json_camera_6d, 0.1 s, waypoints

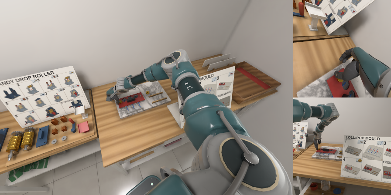R -225 22 811, 1 63 78, -84 -41 34, 41, tips 20 17 125, 24 73 125, 7 73 125, -10 40 66, -22 39 60. Base. Head -34 51. Camera 700, 0 -63 -78
{"arm": {"position": [-0.225, 0.022, 0.811], "rotation": [-0.536, 0.659, -0.527, -0.844, -0.412, 0.343], "gripper": 0.041, "thumb": [0.020, 0.017, 0.125], "index": [0.024, 0.073, 0.125], "middle": [0.007, 0.073, 0.125], "ring": [-0.010, 0.040, 0.066], "little": [-0.022, 0.039, 0.060]}, "base": [0.000, 0.000, 0.000], "head": [-0.595, 0.889]}

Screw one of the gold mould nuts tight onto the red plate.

{"arm": {"position": [-0.220, 0.011, 0.820], "rotation": [-0.543, 0.659, -0.521, -0.840, -0.424, 0.339], "gripper": 0.033, "thumb": [0.015, 0.025, 0.124], "index": [0.024, 0.073, 0.125], "middle": [0.006, 0.073, 0.125], "ring": [-0.010, 0.041, 0.065], "little": [-0.021, 0.039, 0.060]}, "base": [0.000, 0.000, 0.000], "head": [-0.595, 0.889]}
